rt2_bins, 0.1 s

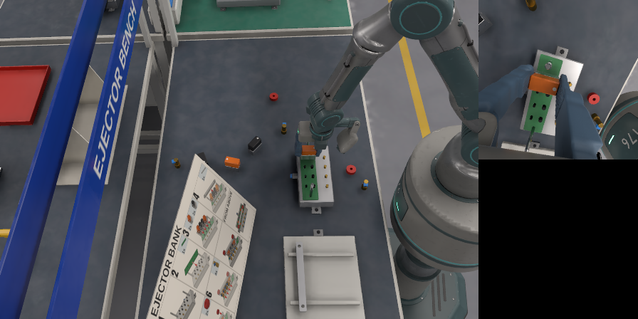R 423 -84 74, 3 -17 -99, -99 -16 -1, 43. Base. Camera 442 728 1227, 15 -54 -83, -98 -18 -6

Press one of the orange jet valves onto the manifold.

0 128 128 126 128 128 128 162 128 128 128
